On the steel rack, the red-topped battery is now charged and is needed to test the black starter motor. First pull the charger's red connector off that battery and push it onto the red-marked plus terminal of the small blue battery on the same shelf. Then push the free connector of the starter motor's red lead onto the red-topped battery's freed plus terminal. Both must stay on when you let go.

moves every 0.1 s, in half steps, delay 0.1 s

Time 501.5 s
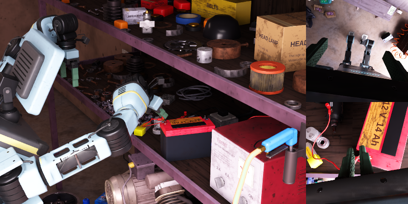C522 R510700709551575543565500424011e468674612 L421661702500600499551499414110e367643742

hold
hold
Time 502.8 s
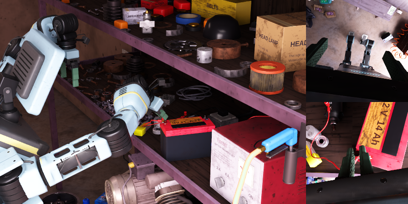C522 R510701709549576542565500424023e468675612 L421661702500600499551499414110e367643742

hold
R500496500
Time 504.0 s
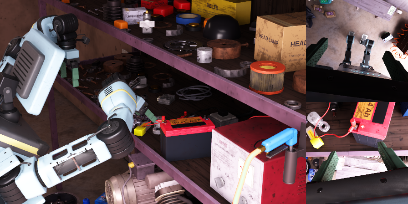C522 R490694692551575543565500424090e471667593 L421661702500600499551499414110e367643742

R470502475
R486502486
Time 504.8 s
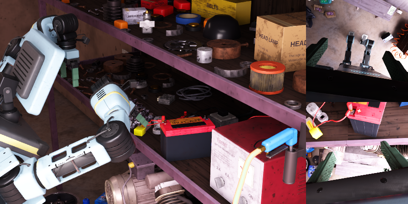C522 R484694687550575542565500424090e471667590 L421661702500600499551499414110e367643742

hold
hold
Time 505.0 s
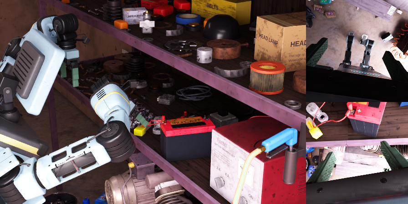C522 R484694687550575542565500424090e471667590 L421661702500600499551499414110e367643742

hold
hold
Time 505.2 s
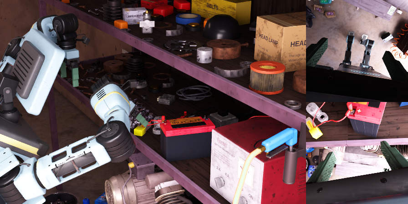C522 R484694687550575542565500424090e471667590 L421661702500600499551499414110e367643742

done
